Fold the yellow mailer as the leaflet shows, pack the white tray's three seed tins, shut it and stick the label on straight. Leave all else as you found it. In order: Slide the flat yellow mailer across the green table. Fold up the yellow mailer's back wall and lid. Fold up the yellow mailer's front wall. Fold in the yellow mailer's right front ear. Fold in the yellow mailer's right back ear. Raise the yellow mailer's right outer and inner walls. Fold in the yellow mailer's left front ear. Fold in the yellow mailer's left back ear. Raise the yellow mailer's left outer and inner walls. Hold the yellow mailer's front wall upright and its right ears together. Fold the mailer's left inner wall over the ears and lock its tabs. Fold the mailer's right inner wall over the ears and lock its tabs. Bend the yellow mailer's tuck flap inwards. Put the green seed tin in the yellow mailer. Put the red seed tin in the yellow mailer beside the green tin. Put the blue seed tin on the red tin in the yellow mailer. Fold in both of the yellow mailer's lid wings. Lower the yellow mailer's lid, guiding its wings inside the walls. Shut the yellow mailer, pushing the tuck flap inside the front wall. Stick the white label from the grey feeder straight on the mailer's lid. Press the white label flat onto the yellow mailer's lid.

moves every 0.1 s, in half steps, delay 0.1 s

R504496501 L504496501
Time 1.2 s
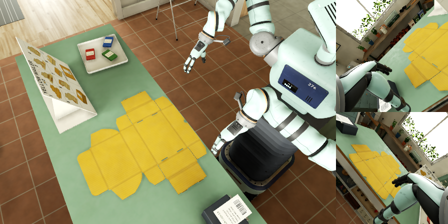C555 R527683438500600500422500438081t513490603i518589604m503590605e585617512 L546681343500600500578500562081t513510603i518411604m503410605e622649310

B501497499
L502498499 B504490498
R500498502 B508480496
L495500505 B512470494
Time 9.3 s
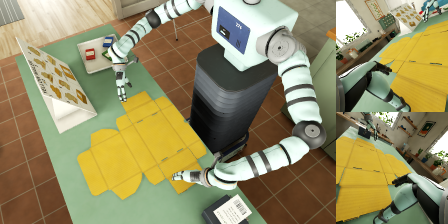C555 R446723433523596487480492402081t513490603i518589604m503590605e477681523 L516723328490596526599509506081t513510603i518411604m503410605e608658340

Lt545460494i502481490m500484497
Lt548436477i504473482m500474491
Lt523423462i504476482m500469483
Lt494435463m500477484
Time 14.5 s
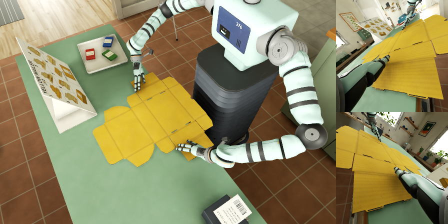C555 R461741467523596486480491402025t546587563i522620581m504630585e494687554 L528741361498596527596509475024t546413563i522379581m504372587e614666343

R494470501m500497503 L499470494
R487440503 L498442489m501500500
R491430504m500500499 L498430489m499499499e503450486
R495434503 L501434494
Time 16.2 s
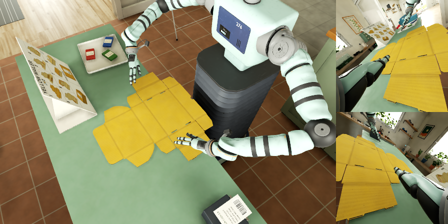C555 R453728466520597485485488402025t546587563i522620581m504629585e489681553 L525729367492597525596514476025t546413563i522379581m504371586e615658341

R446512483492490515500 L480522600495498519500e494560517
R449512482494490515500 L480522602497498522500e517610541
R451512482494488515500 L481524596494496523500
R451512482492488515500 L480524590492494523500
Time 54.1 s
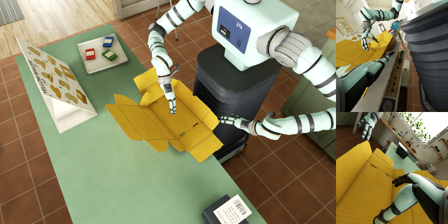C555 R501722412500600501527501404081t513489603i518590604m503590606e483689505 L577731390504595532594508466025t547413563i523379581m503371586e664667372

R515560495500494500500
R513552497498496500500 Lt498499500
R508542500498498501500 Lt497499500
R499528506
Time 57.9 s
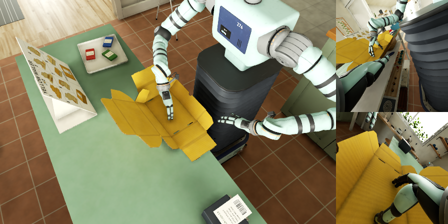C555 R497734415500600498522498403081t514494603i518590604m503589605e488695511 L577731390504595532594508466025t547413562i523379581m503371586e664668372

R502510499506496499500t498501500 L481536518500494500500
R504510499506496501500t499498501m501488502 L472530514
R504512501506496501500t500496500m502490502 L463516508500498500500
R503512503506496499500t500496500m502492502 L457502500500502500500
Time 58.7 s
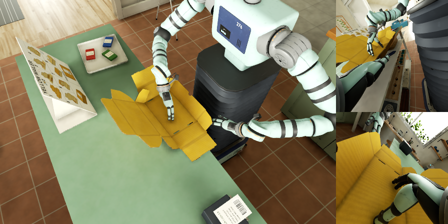C555 R498734413500600497525497403081t513489603i518590604m501583606e488695509 L562736390506594533593507464025t547413562i522379581m503372586e649679365

Rm504501502 L451470490502518492500m500499500
Rm505502502 L449476500503520488500
R505512505m505503502 L451480509506522485500
Rm506504501 L456486520508522483500
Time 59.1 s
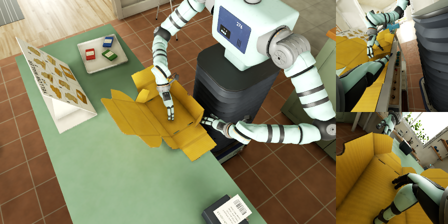C555 R497734413499600497525497403081t512489603i518590604m501583606e488695509 L552731389518593533587501450024t547413562i522379581m504373589e632681355

Rm506505501 L464492528509522481500m500497496
Rm507506500 L477502538511518478500
Rm506507500 L489510536511512480500m500498498
Rm506507500 L507500504504496493500
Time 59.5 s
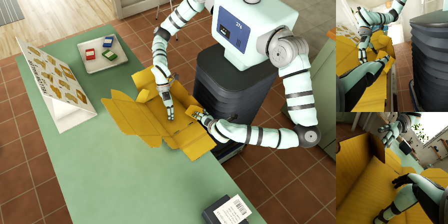C555 R497734414499600497525497403081t512489603i518590604m503585606e488695509 L545730396537586536578493438024t547413562i522380581m503373588e616684352

Rm505507500 L521488466499480506500
L524488444502472509500m501499498
L518492434507468506500m500498497
Rt501500500m503504501 L507496428513466499500m500499499
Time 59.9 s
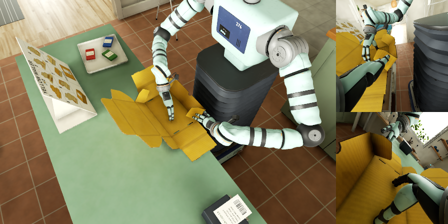C555 R498734414500600498525498403081t512489603i518590604m506590605e488695509 L549729388529586543587496450025t546413562i522379581m504371585e628679353

L497500425517468496500m500501501
Rm502503501 L485502424520472493500
Rt502500500 L473504426521476491500m500501501
Rm501502500 L459506432519482490500
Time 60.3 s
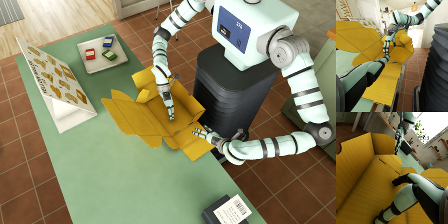C555 R498734414500600497526498403081t512489603i518590604m506591606e488695509 L546729372520577560596497471025t546412562i522379581m504371586e627679352

L449508438514486491500
Rt501501500m500502500 L441510445512490493500
L433510453508494494500
Rm499502500 L429508462505496495500
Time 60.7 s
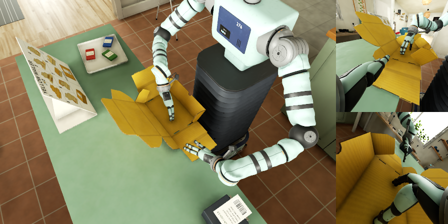C555 R498734414500600497526498403081t513489603i518590604m506591605e488695509 L535731359518568571598494480025t546413562i522379581m504371585e609682350

L431508471503498497500
Rm498501500 L436508485500498498500
Rm498501501 L445506497500498498500
Rt500501500 L463502508
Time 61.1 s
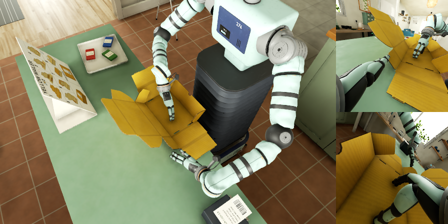C555 R498734414500600498526498403081t513490603i518590604m505591605e488695509 L520733353518565574598493482025t546413562i522379581m504371585e591683352

L479500518498502500500
Rt500502500m498500501 L500498527496504501500
L519496531493506504500
Rt500503500 L534494531492508506500
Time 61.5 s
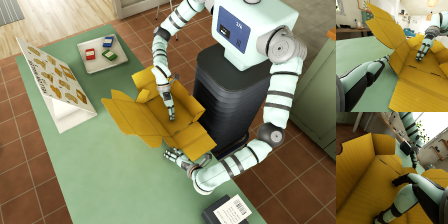C555 R498734414500600498526498404081t513491603i518590604m504591605e488695509 L517733358520566572598493480025t546413562i522379581m504371585e594684352

Rt501503501m498499502 L541490528490512506500
Rt501504501 L541486528488514507500
L535482533486516509500
L522480538484518508500
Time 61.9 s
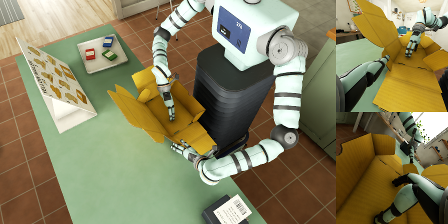C555 R498734414500600498526498404081t513493603i518590604m504590605e488695509 L526731364522574564596496472025t546413562i522379581m504371585e606683351

L509478541482518508500i501501501
L494480544480518507500i502501501
Rm498499501 L481486543480518507500
L468494538484518506500i503501501
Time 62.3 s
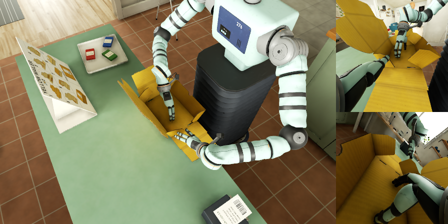C555 R498734414500600498526498404081t513493603i518590604m504590606e488695509 L527728373525584548592496460025t546413562i521380581m504371585e607681350

L460502531486520505500i502500500
L454512520489520503500i500499500m501500500
L456516510493516502500
L488504497498504501500i499500500
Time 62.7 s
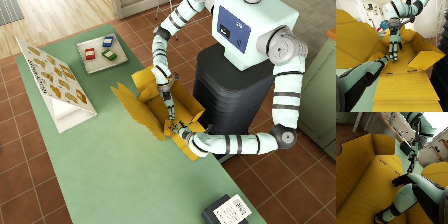C555 R498734414500600498527498404081t513493603i518590604m503590605e488695509 L518730378528589537585495448025t546413562i523379581m504371586e595683352

L528490488500492500500i499500500
L549490483501488502500
Rt499501500 L556496481501490506500
L557500479500490508500
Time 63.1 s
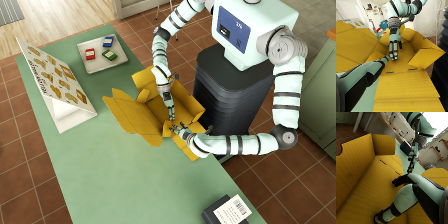C555 R498734414500600498527498404081t513493603i518590604m503590605e488695509 L524729375524589538588496452025t546413562i522379581m504371586e606682350

Rm498498500 L559502479500488510500
L560504480499490512500
L559506479499492512500
L536506488500494508500
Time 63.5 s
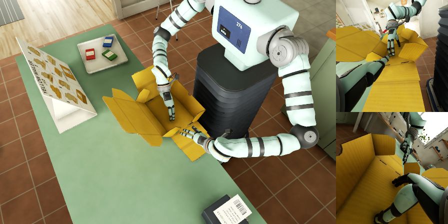C555 R498734414500600498527498404081t513493603i518590604m503590604e488695509 L537730370513592538591504459025t546413562i522379581m504371586e624680352

L511502498
Rm499498502 L500498502
hold
hold
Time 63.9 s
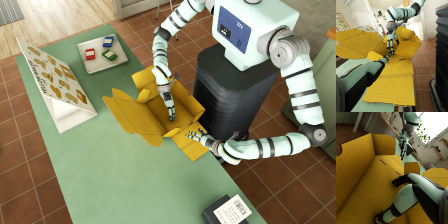C555 R498734414500600498526498404081t513493603i518590604m503590604e488695509 L539731370510592538592506461025t546413562i522379581m504371586e626680353

L500498500
hold
Rm499498502 L498500500
hold
hold
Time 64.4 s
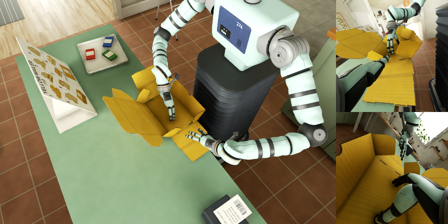C555 R498734414500600498526498404081t513493603i518590604m503590605e488695509 L539731369510592538592506461025t546413562i522379581m504371586e625681353

hold
hold
L544504506487496513500
L585510512475490525500e622492550
L597514515473488528500e633494573
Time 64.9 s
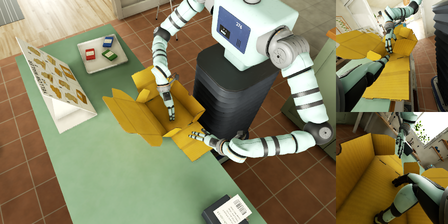C555 R498734414500600498526498404081t514493603i518590604m504590605e488695509 L548732370500595530592511463025t546413562i522379581m504371586e639680358

Rm498498502 L595518517473488526500
L588522519477484525500
L579528521482482524500
L567534520487480520500
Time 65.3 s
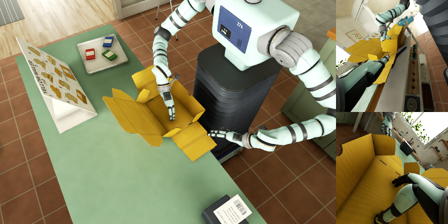C555 R498734414500600498526498404081t513493603i518590604m503590606e488695509 L567738374478597512593525471025t546413562i522379581m504371586e663679380

Rm499498501 L555540521494478517500
Rt501501500 L536544521499480514500
L520546519502482511500
L501540515502484509500
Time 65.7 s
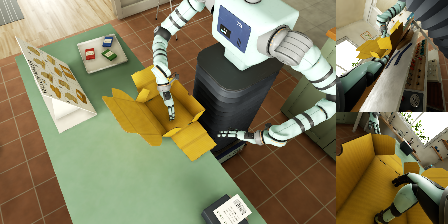C555 R498734414500600498526498404081t513494603i518590604m503590605e488695509 L575747378465594506592535485025t546413562i522379581m504371586e669684401

L484532508501488506500
L470524505501492504500
Rm500497501 L461514501
L457500498500498500500
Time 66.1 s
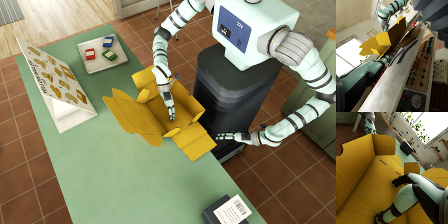C555 R498734414500600498526498404081t513494603i518590604m503590605e488695509 L569753379461592504592539492025t546413562i522379581m504371586e664691405

L458490494500500500500
L462480495500504500500
Rm499497501 L468470494500506500500
L475462492500508500500e493498470
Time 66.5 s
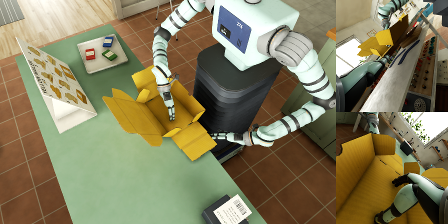C555 R498734414500600498526498404081t513493603i518590604m503590605e488695509 L561749378462592505592539490025t546413562i522379581m504371586e661693399

L478456491500512500500
L477452486500518500500
Rt501501501m500496502 L475450484500524502500i500501500
L471452483500528500500i500501500
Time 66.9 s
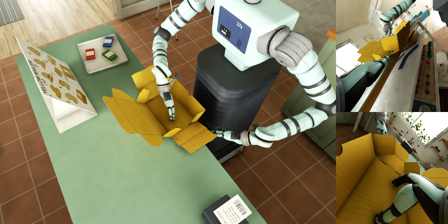C555 R498734414500600498526498404081t513493603i518590604m503590605e488695509 L556740375462592509589539477024t546413562i522381584m504371586e659690387

L465454483500530498500i500499498
L459456484500534498500i500497496
L456458487499536498500i500496496
L452462493497536495500
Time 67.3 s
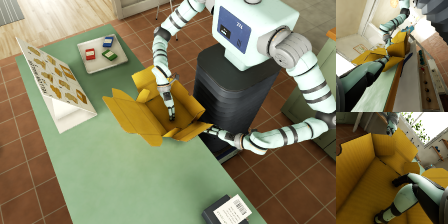C555 R498734414500600498526498404081t513493604i518590604m504589605e488695509 L548731372468593518581537455024t546413562i522380582m504372587e649686370

Rt501501500 L451464500496534493500m500499498
Rm499497502 L449468506494530490500
L450472513494526490500i500501501m500498498
L454476520492520492500m500499499
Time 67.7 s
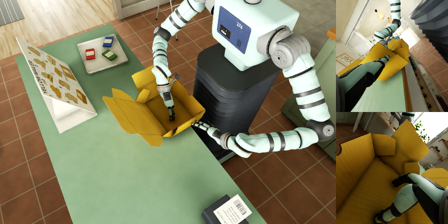C555 R498734414500600498526498404081t514493603i518590604m504589605e488695509 L538724373478596520570530435025t546413562i522378580m504372586e633683357

Rt501501500 L462480520492514492500m500499499
L493488496499504498500m500498498
L526494469503494503500
L544486455503488505500
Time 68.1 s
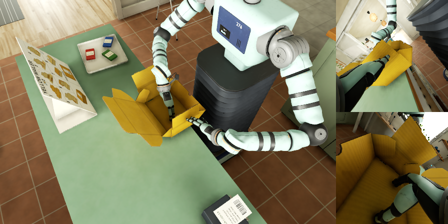C555 R498734414500600498526498404081t514493603i518590604m504590605e488695509 L536722372481596519568527432025t546413562i522379581m504370585e630681354

R500510502 L549474452501484502500m499498498
R499504504 L546464447499482498500m499498497
R497498503t500501500m499497501 L542458444497482495500
R498482501t499497500 L536450445497482495500m501500500
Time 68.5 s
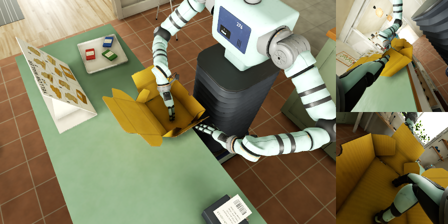C555 R498734414500600499526499404081t514494603i518590604m504590606e488695509 L546715360479597516577526441025t546413562i522379581m503370584e641672355

R500462502t499496500 L529448447497482495500m501500499
R499440504t499496500m500501499 L523454456497484495500
R496428507500498502500m501502499 L516462467497486497500m500499499
R491424512497494503500m501503499 L512468482499488498500m500499498
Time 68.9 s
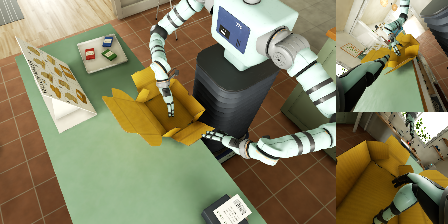C555 R498723414499600500527500404081t513490603i518590604m503588606e483689508 L551705349480597512584523451025t546413562i522379581m504371586e646662354

R481426520495492505500t499507501i500493501m501499499 L511476498499492498500m500499498
R466436529491486510500t499512501i500487501m500492499 L512480517499492498500
R454448538488480514500t500513501i500484501m500488500 L517478533497492495500m500501501
R440460551485476519500t500512500i500486500m500487500e490482559 L524474545498490493500
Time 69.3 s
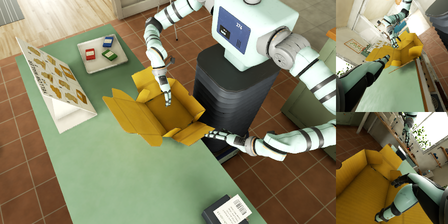C555 R490709419492599493537496407067t513500605i518578605m504582605e477682514 L554700351482598509588520457025t546413562i522379581m504371585e651656355

R432470562482472522500t500512500i500488500m500487500e500490570 L527472552498488493500e534468521
R427478565482470524500t500506500i500494500m500488500 L530470556498486493500
R428482561482470522500t500506500i500496500m500495500 L528470554497488495500
R454488536488482514500t500504500m500495500 L516482535499494496500
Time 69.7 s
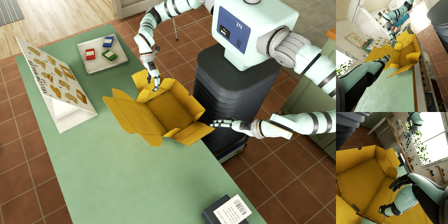C555 R474703432479594475558492419045t513510605i518567605m504568605e477679530 L560694363486599505593515465024t546413562i522379581m504372586e659649360

R485496511t500508500i500495500m500499500 L505494512500498498500
Rt500501500i500499500m500498500
Rt500506499i500495500m500497500
Rt500499500i500501500m500499500
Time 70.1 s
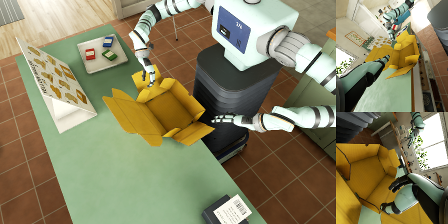C555 R472703433477594473560492420038t513514604i518564605m504566605e477679532 L561694364487599505593514466024t546413562i522379581m504372586e659648361

Rt500499500
R503498505i500503500 L502496507
L502496507
L501496502
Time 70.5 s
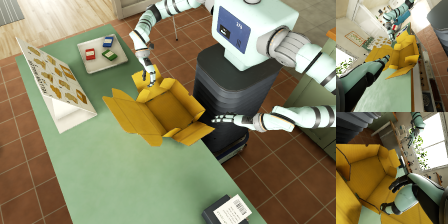C555 R472703434477594473560492420039t513514604i518565605m504566605e477679532 L561694364487599505593514466024t546413562i522379581m504372586e660648361

hold
hold
hold
Lt502501501i500501502
Lt515514508i499507508m500504504
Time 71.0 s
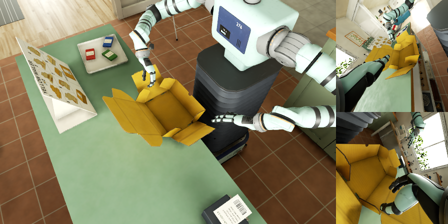C555 R472703433477594473559492420039t513514604i518565605m504566605e477679532 L561694364487599505593514466025t547413563i522379581m504372586e660648361

Lt519538524i497515515m500515512
Lt504562536i496523518m499526516
Lt469577536i497522515m499527514
Lt451567522i498518510m500522509
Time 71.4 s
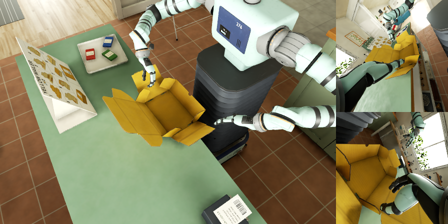C555 R472703433477594473559492420039t513514604i518565605m504566605e477679532 L561694364487599505593514466057t557467597i519401600m503395602e660648361

Lt461541507m500515504
Lt476521498
hold
Lt494504499 B497499502
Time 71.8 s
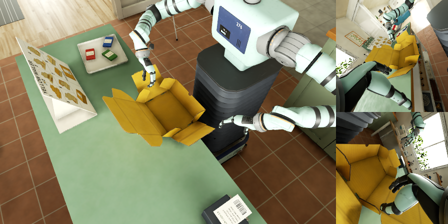C555 R472703433477594473559492420039t513514604i518565605m504566605e477679532 L561694364487599505593514466081t516509604i518410604m503409605e660648361

Lt497502499 B486497508
B473494515
B467492518
B472493516
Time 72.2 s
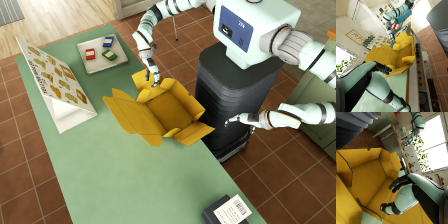C555 R481703436478594473563492422039t513514604i518565605m504566605e482679536 L572694370487599504594514470081t513510603i518410604m503410605e672648372

B486496508
hold
hold
hold
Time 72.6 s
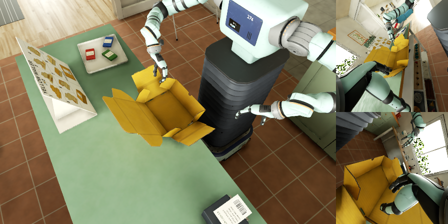C555 R483703438479594472564492423039t513514604i518565605m504566605e484679536 L576694373487599504595514471081t513510603i518410604m503410605e674648375

hold
R511490513
hold
hold
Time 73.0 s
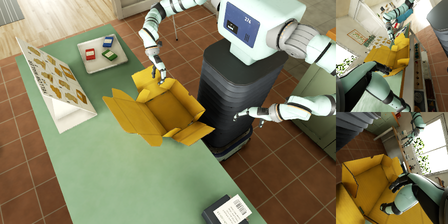C555 R484703438478594472564492423039t513514604i518565605m504566605e484679537 L577693374486599504595514471081t513510603i518410604m503410605e675648376

hold
hold
L458504521t500493502i500502501m500503500
L422508543500498502500t500487501i500508501m500508499
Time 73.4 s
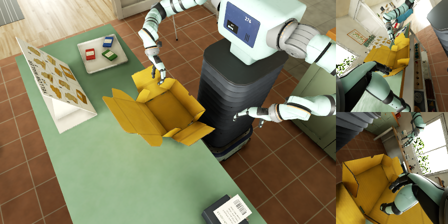C555 R483703438479594472564492423039t513514604i518565605m504566605e484679537 L572695375487599504595514471081t513510603i518411604m503410605e671646372

Re500500500 L415508547t500484501i500512501m500512500e415486432
L415508545501498502500t500488500i500512500m500512500e418558449
L411508544t500489500i500511500m500513500e411598460
L409508546t500494500i500512500m500512500e398602469
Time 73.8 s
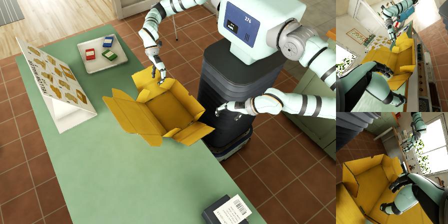C555 R483703438479594472564492423039t513514604i518565605m504566605e484679537 L553698384486599505595514473056t513493605i518425605m503424605e652654359

L408508548499498504500t500494500i500505500m500510500e389594482
L408506550t500496500i500505500m500505500e387584491
L407506552499498504500t500498500i500501500m500500499
R497498503 L413510553501494504500t500494500i500505500m500501500
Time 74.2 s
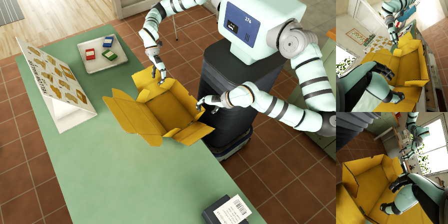C555 R483703438479594472564492423039t513514604i518565605m504566605e484679537 L532700394485599504595516474042t513488605i518432605m503433605e627672357

R494498501 L427512556501488502500t500501500i500501500
R492498500500502500500 L440514562500480500500t500496499i500503499m500503500
R488496499 L457518568500468500500t500501500i501500500m500501500
R482496498500502500500 L472520575500460502500t500501500i500500501e428574567
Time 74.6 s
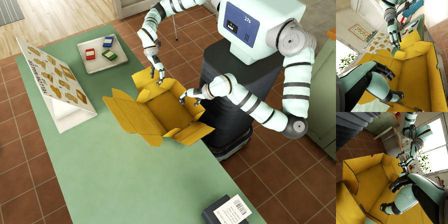C555 R481703438478594473563492423039t513514604i518565605m504566605e483678536 L519705407485599502598515489037t513485604i518435605m503435605e608684364

R476498496 L486522583498452500500i500499500
R472500495500504502500 L495524587498444500500
R472502495 L500524584500442500500
R472504495500504500500t500501500i500499500m500498500 L504524579500446502500t500499500i500501500m500501500
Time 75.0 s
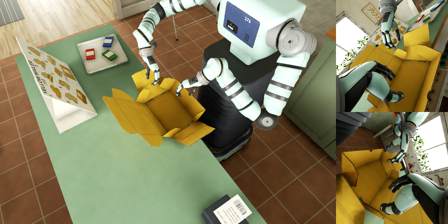C555 R475704437478594473561492421039t513514604i518565605m504566605e483678535 L516711425486599497595514528039t513487604i518435605m503435605e594702387

R476510496500504498500t500505500i500497500m500499500 L504526567497454503500t500496500i500503500
R481516495501502496500t500501500i500499500m500499500 L505526555497462503500t500499500i500501500
R485524492503500497500 L505526538495474505500
R488530491505500497500 L505526524494484509500
